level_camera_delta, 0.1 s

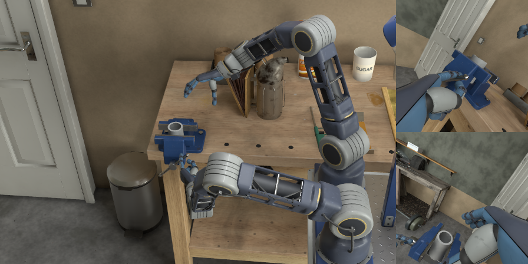R -69 1191 1590, -31 88 -36, -95 -26 20, 81, tips 13 -11 103, 18 89 104, 3 90 105, -11 90 102. L -89 1380 1466, 45 13 88, 89 -2 -46, 0, tips 28 -66 80, 33 -101 97, 4 -34 54, -8 -32 49. Camera 2328, -4 64 76, 100 6 0

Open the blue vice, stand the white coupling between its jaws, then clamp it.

R500500500t500500500i500500500m500500500r500500500 L498498500500500500500t500499500i487520509m500500500r500500500
